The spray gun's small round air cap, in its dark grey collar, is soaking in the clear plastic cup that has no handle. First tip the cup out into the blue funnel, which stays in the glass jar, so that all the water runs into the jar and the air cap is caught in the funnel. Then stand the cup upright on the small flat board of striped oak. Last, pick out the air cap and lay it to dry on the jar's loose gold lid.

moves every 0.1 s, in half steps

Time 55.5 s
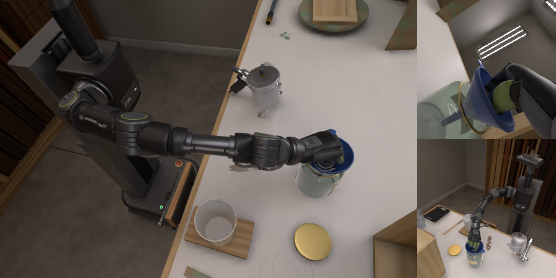C556 R560655336552585490581454536000t517543611i519564612m507550563r488546558l475544553e441622342

Rr500501499
Rt500502500i500496499
Ri501496499r500501499
hold
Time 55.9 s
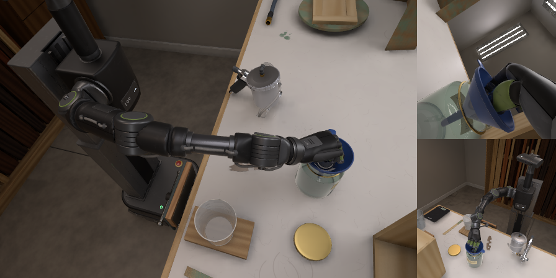C556 R560655336552585490581454536000t516543612i519563612m507550563r488547557l475545552e441622342

R498496501t501503499m500501501
R497492503
R495480504
R493468504
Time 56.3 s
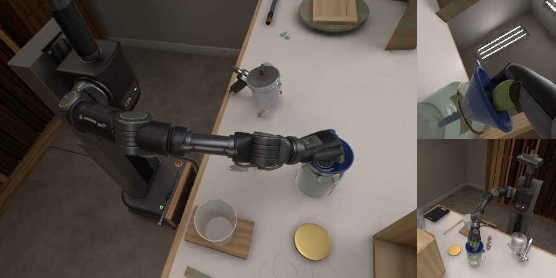C556 R560653336552585490581454536000t517544612i520562612m507550564r488547557l475545552e440621342

R488456505
R487446506
R485440507
R484438509
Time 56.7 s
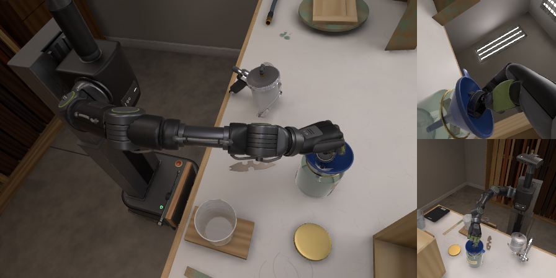C556 R558643336552585490581454536000t517544612i520562612m507550564r488547557l475545552e438615342

R487448506t500502500
R490462504
R494480502
hold
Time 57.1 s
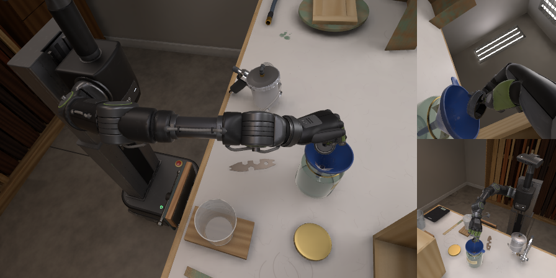C556 R556636337552585490581454536000t517544612i520562612m507550564r488547557l475545552e436611342

hold
hold
hold
R497496505
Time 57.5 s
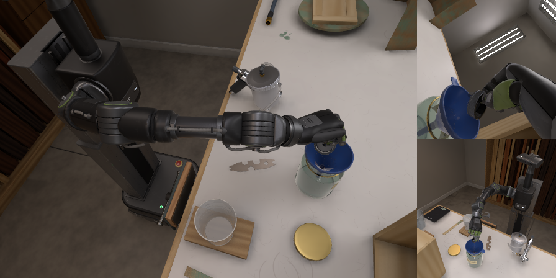C556 R556635337552585490581454536000t517544612i520562612m507550564r488547557l475545552e436611342

hold
Rt500503499
hold
hold
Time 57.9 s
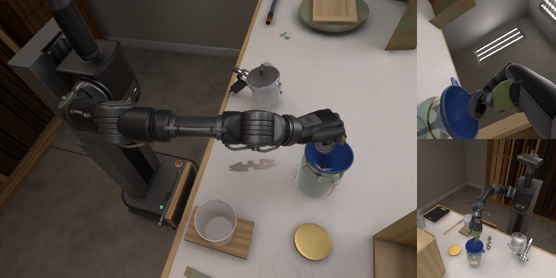C556 R556635337552585490581454536000t517544612i520562612m507550564r488547557l475545552e436610342

R488494505500502506500
R476492503501506510500
R456494504500512518500i500497500
R438502501499516527500m500500499
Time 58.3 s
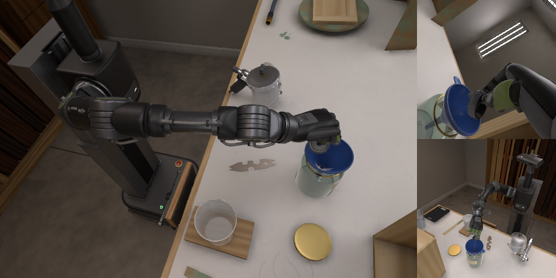C556 R552635337548587489584458534000t517544612i520562612m507550564r488547557l475545552e432605342

R422516502500522537500t501505498i501495499
R416534498503526543500t501506497i501495499m500500498r500500499l500501499
R421556497502530546500t501508496i500495498
R429574498501530547500t501510496i500493498
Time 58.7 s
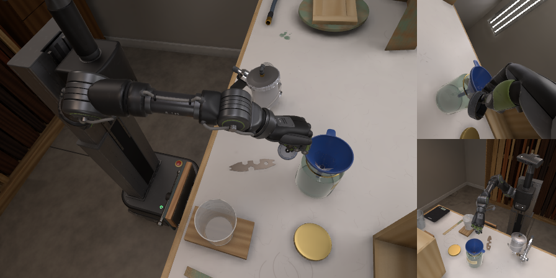C556 R534642336517597484598486515000t516544612i520560612m507550562r488547556l474546551e426593348

R441590499501528547500t502510496i501492498r500501499
R452596499501526547500e535516525
R463602500501526544500t503512497i502489497
R470600499502524538500t502513496i502489496
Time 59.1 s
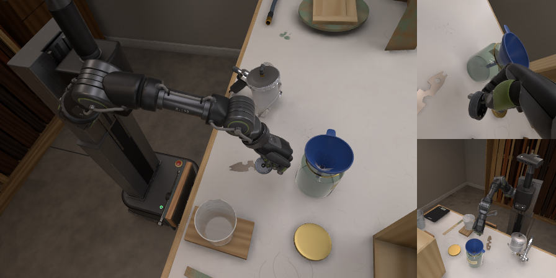C556 R522662335482597485598518495000t516545612i520560612m507550562r488548556l474546551e431595354

R476594500501518528500t503514495
R480582501500512521500t502509497i501492498
R487568503499506511500t502506498i501492498
R491554502t502503499i501493498
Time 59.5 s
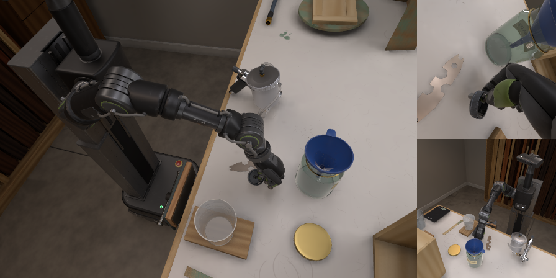C556 R518680335464593488593534486000t516546612i520562612m507550562r488548556l474546551e439602356

R494536502500500500500t502505498m500500501r500499500
R497524503t502506498i500496499r500499501l500499501
R500514503t502508498
R500506503
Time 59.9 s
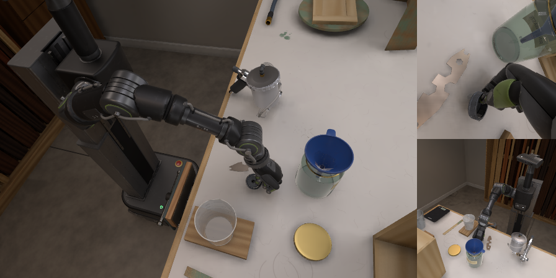C556 R518687335464593488593534486000t516544613i520560612m507550562r488547556l474545552e440605356

Rm500500501
hold
hold
Rt501503499i500498500
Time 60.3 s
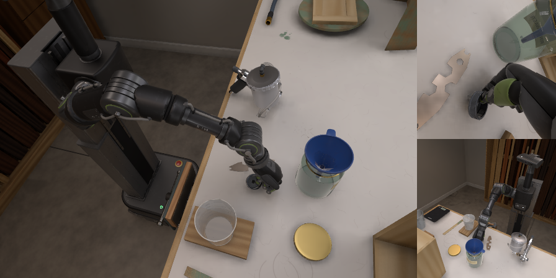C556 R517687335464593488593534486000t516545613i519561612m507550563r488547557l474545552e440605356

Rt500499500i500500501m500500499
Ri500501500
Rt500498500i500501500
Rt500498500i500502500
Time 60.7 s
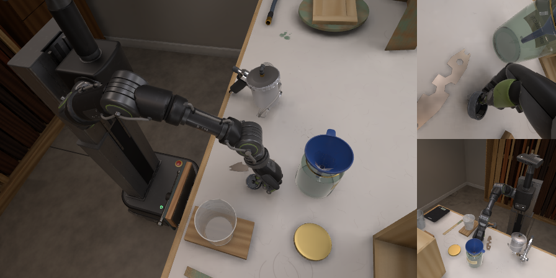C556 R518687335464593488593534486000t516543613i519561612m507550562r488547557l474545552e440605356

Rt500497500i499504501
Rt500490500i498510501m500500503r500499502l500500501
Rt500489500i498511501m500500505r500498503l500500503
Ri499507501m500500505r500499505
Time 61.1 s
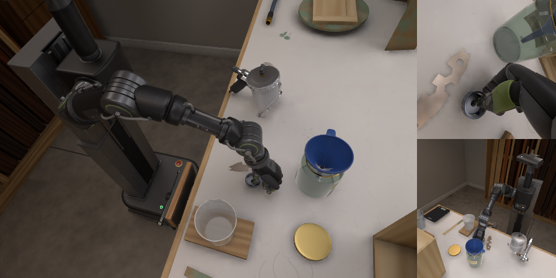C556 R518687335464593488593534486007t516535613i519566613m507550565r488546558l474545553e440605356

Rm500500504l500498503
Ri500502500m499500504r500501503l500499503
Rr500501502l500500503
R500496503
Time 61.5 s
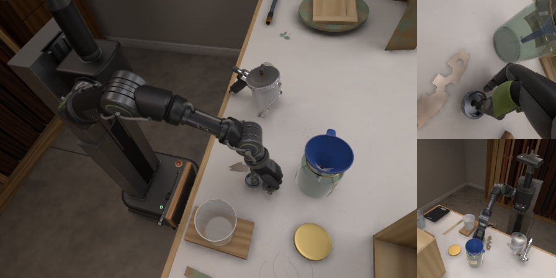C556 R518687335464593488593534486013t516531613i518570613m506550570r488546562l474543557e440605356

R500492503r500500501
R501484504
R504474505
R507466502
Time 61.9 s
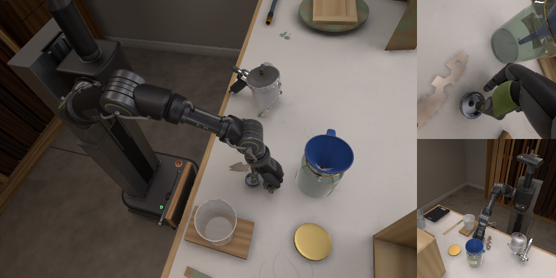C556 R518684335464593488593534486013t516531613i518570613m506550571r488546563l474544558e440604356

R507458499
R505450493
R501442486
R498448486
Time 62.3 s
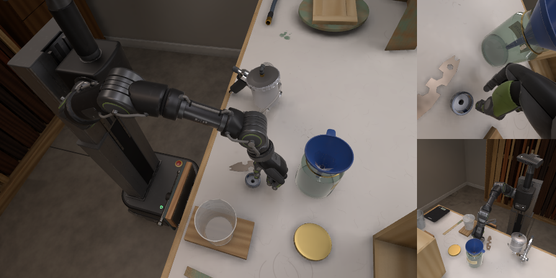C556 R520675333464593488593534486013t516531613i518570613m506550571r488546563l474544558e439602356

R499460490
R500476494
hold
hold
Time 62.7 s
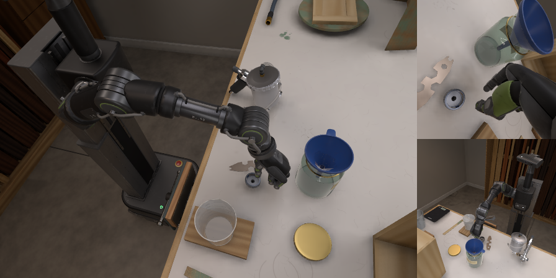C556 R520669331464593488593534486013t516531613i518570613m506550571r488546563l474544558e438602355

hold
hold
R492500509495494497500
R486504515489486491500
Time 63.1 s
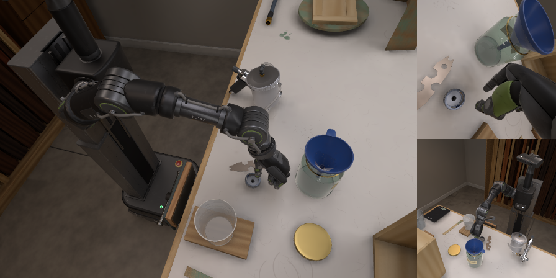C556 R519669331465593487593533487013t516531613i518570613m506550571r488546563l474544558e437601355

R479506521483474486500
R471510528479464481500
R469514532476460478500
R468516533475460477500
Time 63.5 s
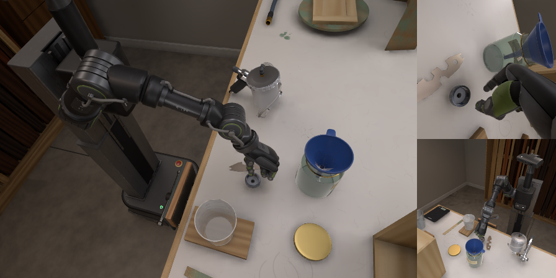C556 R515672336483593467598520506013t516531613i518570613m506550571r488546563l474544558e429590359

R468518530475460477500
R468520530475460477500
R470522529475458477500
R468524528476458478500
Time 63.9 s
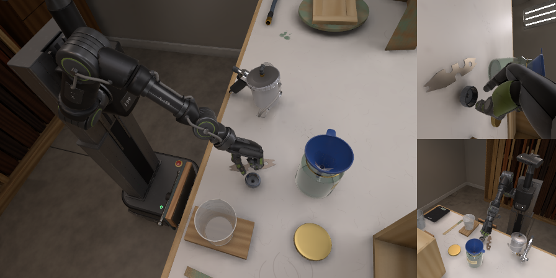C556 R509676341511585449594507532013t516531613i518570613m506550571r488546563l474544558e424584369

R471526525476460478500
R476530521476460478500e521514558
R482532516476462478500e525520520
R490534506480466480500e528520484
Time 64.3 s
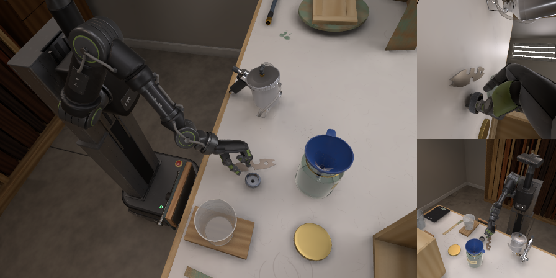C556 R504682345540571443582501558013t516531613i518570613m506550571r488546563l474544558e427586380

R499532496487478488500e525518465
R506528489e519516457
R509518489e510510462
R509508492e505506469
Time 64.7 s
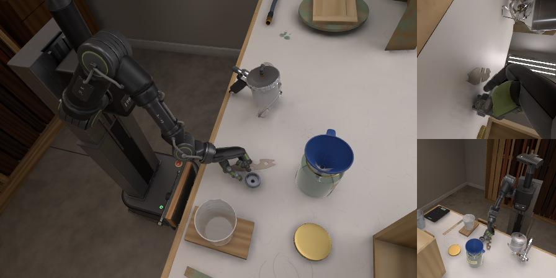C556 R505688343549566443576500565013t516531613i518570613m506550571r488546563l474544558e431589373

R511500491
R509494489
R509488489
R509488489t500501500i499504500
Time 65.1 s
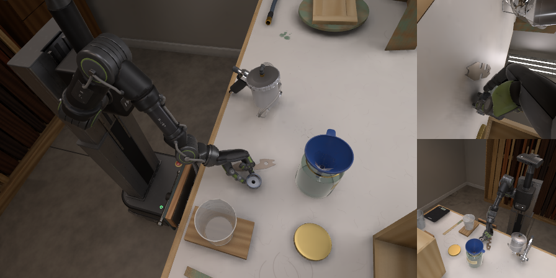C556 R508687341549566443576500565013t516531613i518570613m506550571r488546563l474544558e431590369

R506490495t501507498i500498500m500500499r500500499l500500499
R502496499t501512496i501492499m501500497r500500498l500500498
Rt501513496i501489499r500500498l501500498
Rt500494502i500502500m500500501r500500501l500500501
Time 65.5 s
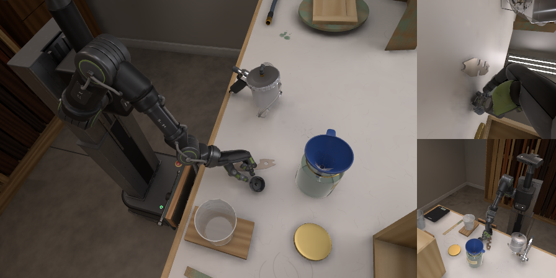C556 R509686340549566443576500565000t517541610i519564612m507550568r488546562l474544556e431589368

Rt499490503
hold
hold
R500500503
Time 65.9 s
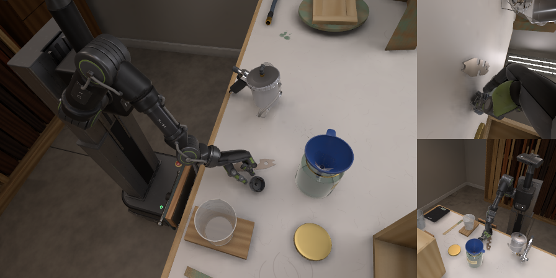C556 R509686340549566443576500565011t516531613i519566613m506550570r488546563l474544558e431589368

hold
hold
hold
R500498503499500498500t500497500i499506500
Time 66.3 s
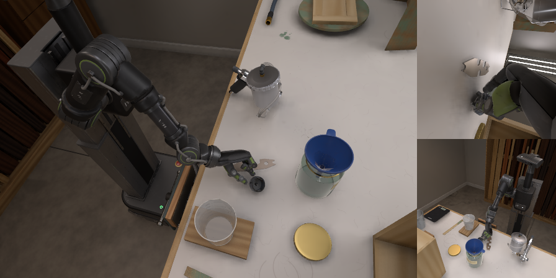C556 R509686340549566443576500565011t516531613i519567613m506550570r488546563l474544558e431590368

Rt500491500i498512500
R498498501497498497500t500486500i498516500
R500498500496496495500t500483500i498519499
R500498500493496495500
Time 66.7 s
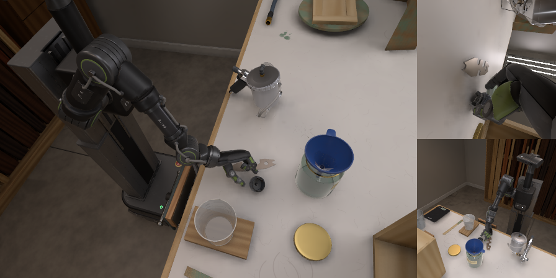C556 R509686340551564442575500566031t516518613i517581613m506550570r488546563l474544558e432590369

R501498502493496495500
R500498503495498494500
R500496503495498494500i500501500
R498496501493496495500
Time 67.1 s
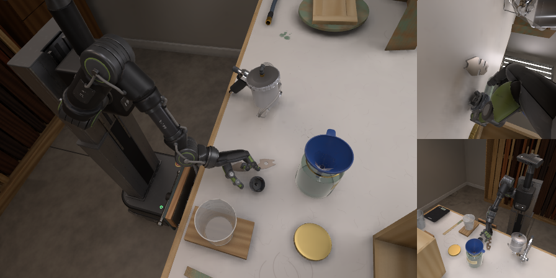C556 R509686340555559441573499568042t516511613i516588612m506550570r488546563l474544558e433591371

R498498501493496495500
R500498500495496494500
R500498500496498495500
R502500499495498497500
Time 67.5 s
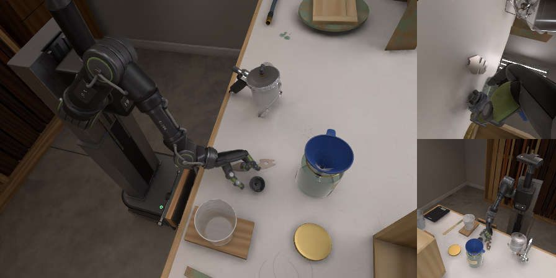C556 R509685339559555440572499570042t516511613i517588612m506550570r488546563l474544558e434592371

R505502496495498497500
R510504494
R512506490
R512508487
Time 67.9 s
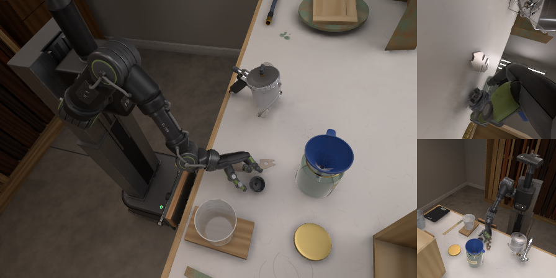C556 R511686338560553440571500570042t516511613i517588612m506550570r488546563l474544558e436594370

R512508487
R511506491
R508502493
hold
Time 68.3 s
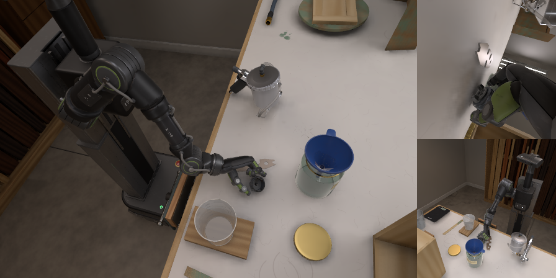C556 R513688335560553440571500570042t516511613i517588612m506550570r488546563l474544558e437596368

hold
hold
hold
Rt500502500i500497500
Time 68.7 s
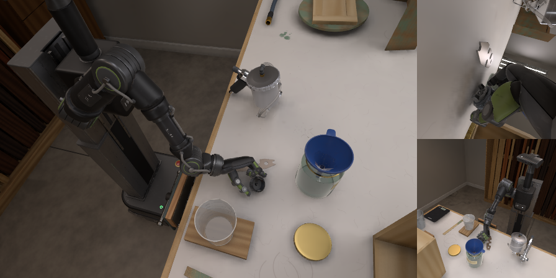C556 R514688335560553440571500570042t516511613i517588612m506550570r488546563l474544558e437596368

R500498503t500504500i500495501
Rt500504500
Rt500503500
Rt500503500i500497500
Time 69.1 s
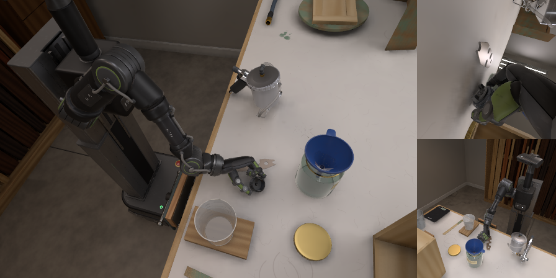C556 R514688335560553440571500570036t516514613i517584613m506550570r488546563l474544558e437596368

Rt500503500i500496500
Rt500503500
Rt500504500i499501500
Rt500504500
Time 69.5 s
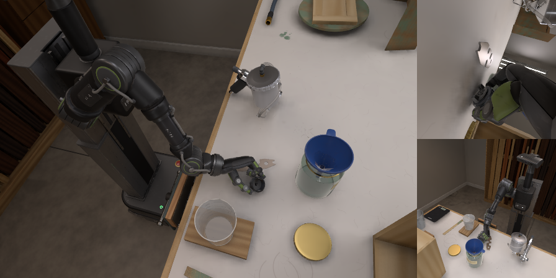C556 R514688335560553440571500570032t516518613i517581613m506550570r488546563l474544558e437596368

Rt500504500i500501500
Rt500504500i500497500
Rt500504500
Rt500501500i500502500
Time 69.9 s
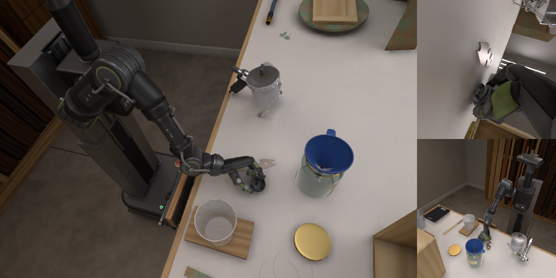C556 R514688335560553440571500570029t516521613i517581613m506550570r488546563l474544558e437596368

Rt500505499i500497500m500500499r500500499l500500499
Rt501510498i501492500m500500497r500500498l500500498
Rt501512497i501489500l501500498
Rm500500497r500500498l501500498
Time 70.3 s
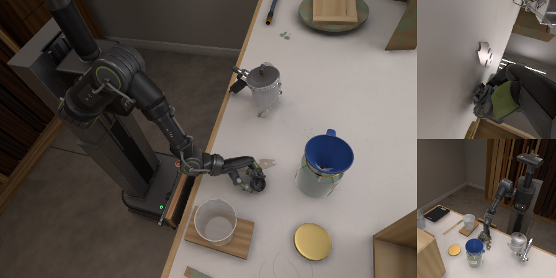C556 R514688335560553440571500570027t516523613i517581613m506550568r488546562l474544556e437596368

R498490501m500500497r500500498l501500498
R497480503r500500498
R495468504t501510498m500500498r500500498l500500498
R495458504
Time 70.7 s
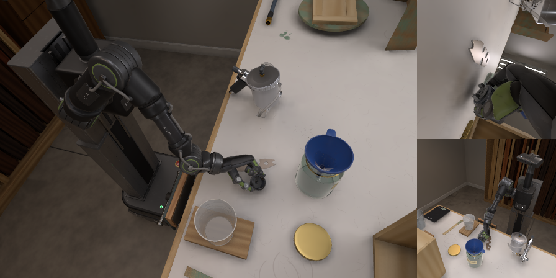C556 R513684335560553440571500570026t516523613i517582613m506551565r488546559l475544554e435593369

R495454504m500500498r500500498l500500498
R495454504
R495462504
R497474503m500500498r500500498l500500499
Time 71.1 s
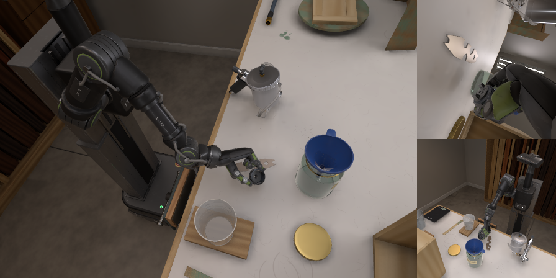C556 R513676335560553440571500570026t516523613i517581613m506551563r488546558l475544552e430588371

R498486501
hold
hold
R502496499503502497500
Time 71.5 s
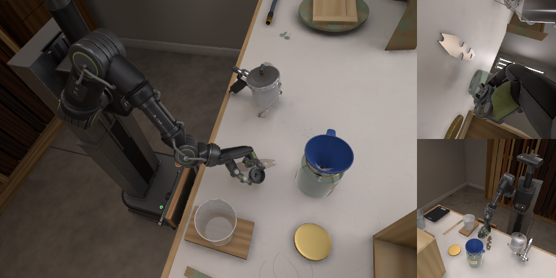C556 R512674335560553440571500570027t516523613i517581613m506551562r488546556l475544552e429587371

R505492496509508495500
R509488489519516491500
R512484484529522488500
R516480476538528486500
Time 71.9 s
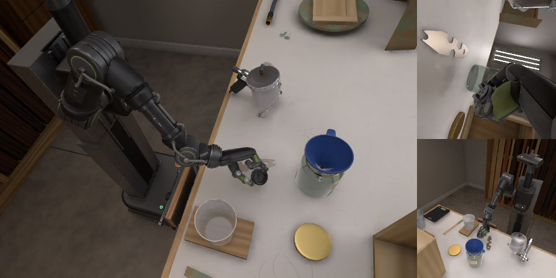C556 R514672333557557441578487562027t516523613i517581613m506551562r488546556l475544552e428587367

R519478470541532483500
R522480468544534480500
R522484468545536482500
R522486465545536482500
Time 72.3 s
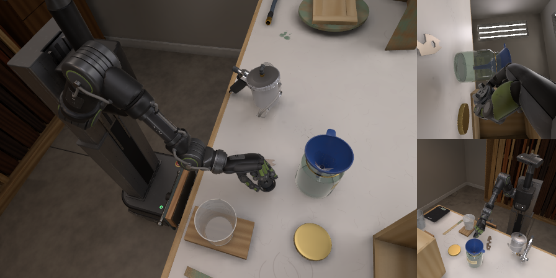C556 R519669326551569448586461533027t516523613i517581613m506551562r488546556l475544552e427588360

R522486465547536481500
R522490465544536480500
R524492463544536480500
R524498466545536482500
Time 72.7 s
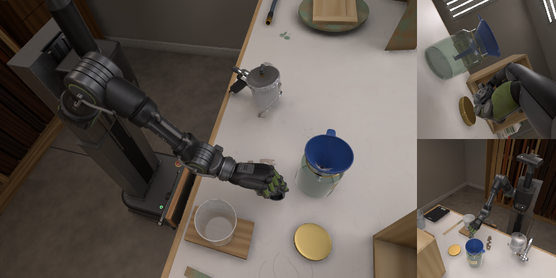C556 R524668318548578460583445493027t516523613i517581613m506551562r488546556l475544552e429591355

R524498466545536482500
R522500465544536480500
R522504465544536480500
R524506466544536480500
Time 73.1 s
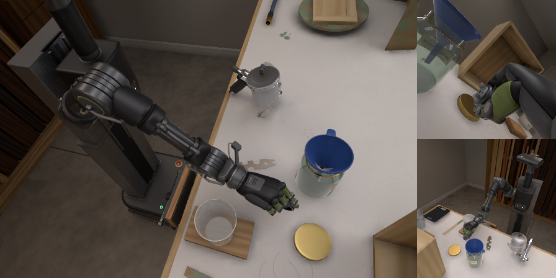C556 R529668311550582473571443459027t516523613i517581613m506551562r488546556l475544552e432596352

R523506469545536482500
R523508469545536482500
R523510469544536480500
R523514469544536480500
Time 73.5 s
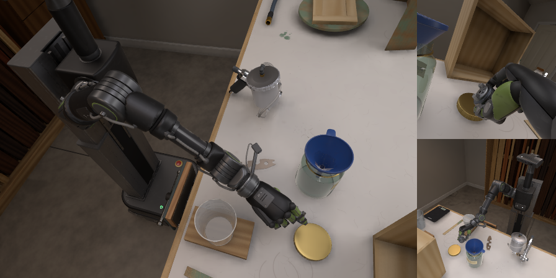C556 R535671303557582488545458421027t516523613i517581613m506551562r488546556l475544552e437602352

R522518470545538482500
R526518475544536483500e532546512
R530518479541532483500e516550478
R527524476537530484500e505558456
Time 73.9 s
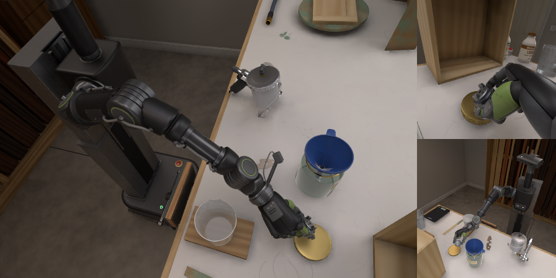C556 R541675298565576499519482403026t516523613i517581613m506551562r488546556l475544552e443612353

R525528473532526485500
R523528480523518490500
R519526486513512494500
R512522492
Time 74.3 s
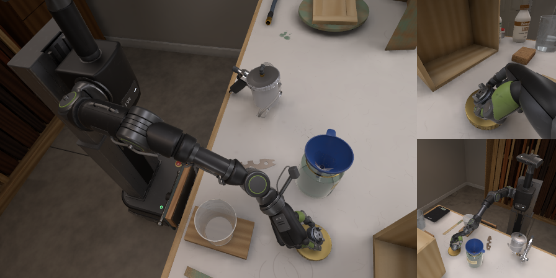C556 R546681294570571503505499400026t516523613i517581613m506551562r488546556l475544552e444625346

R503520497
R497516500
R493514501500500500500
R491512502
